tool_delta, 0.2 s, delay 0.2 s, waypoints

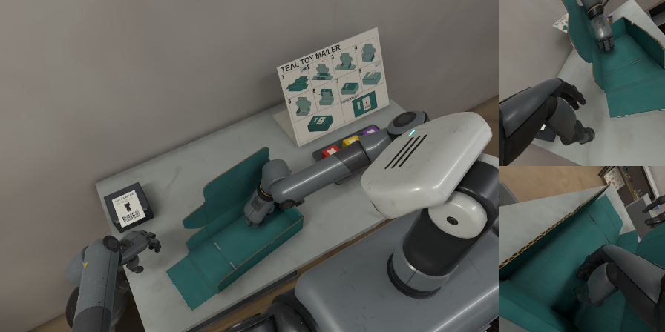R -28 1054 606, 11 93 35, -75 31 -58, 18, tips 16 27 123, 25 58 121, 6 65 124, -13 40 67. L -357 987 448, 4 100 9, -48 10 -87, 50, tips 17 -14 124, 27 -80 124, 6 -80 124, -16 -80 121. Base. Camera 1074, -5 79 61, 100 7 0

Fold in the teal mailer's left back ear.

R502496514501500500507t500500500i501514505m500502501r500499500 L489492503499500500501t500500500i500501500m500500500r500500500 B500500500
